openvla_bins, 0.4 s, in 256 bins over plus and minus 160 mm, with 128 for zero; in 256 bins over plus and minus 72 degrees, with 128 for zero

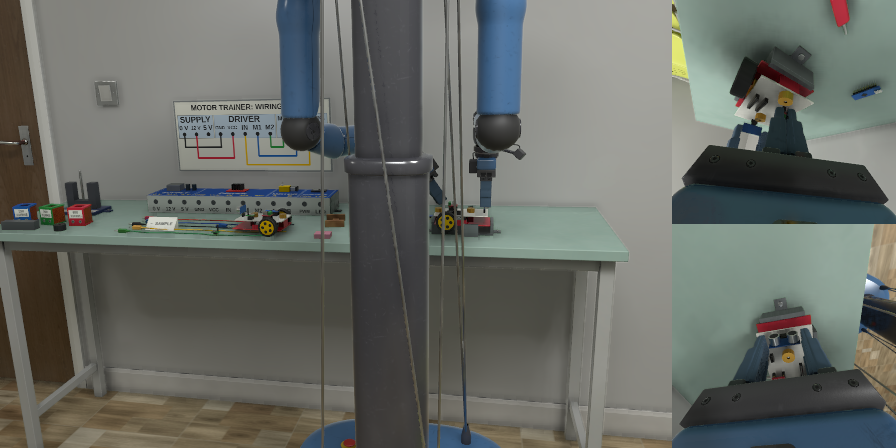R 412 -64 1752, 3 97 25, -22 25 -94, 46. L 291 -72 1781, 58 75 32, -21 -23 95, 4. Base. Camera 1270, -3 -97 -24

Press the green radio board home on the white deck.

134 89 115 129 132 129 169 99 100 129 128 130 132 87 128 128 128
